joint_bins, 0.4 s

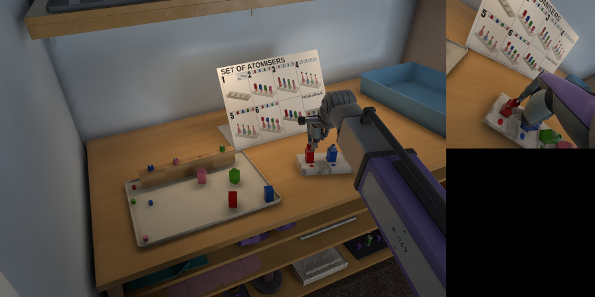R joints 36 97 107 -2 -60 4, 616 -404 892, 0 0 -100, 76 -64 0, 0, tips 15 35 122, 16 62 122, 5 38 89, -9 33 81, -18 34 72. Torso joints 522. Base. Camera 170 331 1466, 63 -52 -57, -66 -75 -5

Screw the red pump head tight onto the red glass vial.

128 128 128 128 128 128 22 121 123 129 132 133 128 128 128 128 128 128 128 128 128 128 128 128 128 128
